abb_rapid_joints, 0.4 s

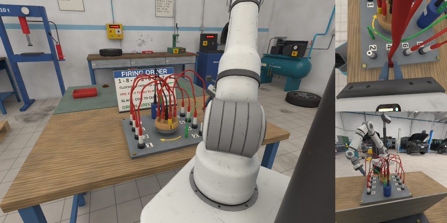R joints 70 39 103 32 55 -151, 319 -435 121, 35 33 -88, 83 -55 12, 13. Torso joints 527. Base. Camera -31 344 475, 56 -72 -40, -79 -61 0
MoveAbsJ [70.4,39.0,102.8,32.5,55.3,-151.3], vmax, fine, tool0;
g_MoveTo 12.6;
Set_torso [526.7];
Set_base [0.0,0.0,0.0];

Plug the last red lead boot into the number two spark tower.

MoveAbsJ [75.1,34.2,113.1,41.0,59.0,-148.9], vmax, fine, tool0;
g_MoveTo 0.0;
Set_base [-0.1,0.0,0.0];
